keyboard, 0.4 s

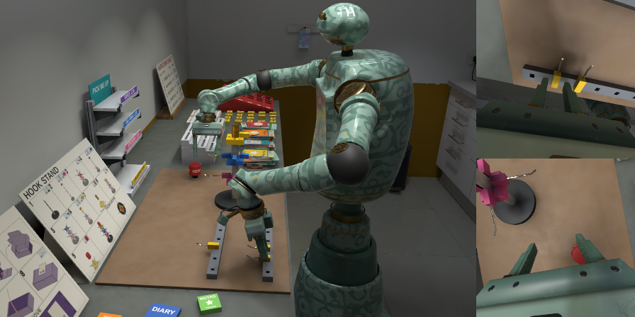R -122 616 1545, -2 90 -43, -100 0 5, 77. L 75 690 997, 26 97 -2, 7 0 100, 30. Base. Camera 1549, 0 38 92, 100 0 0

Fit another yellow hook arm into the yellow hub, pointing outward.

L> a8 f14 w1
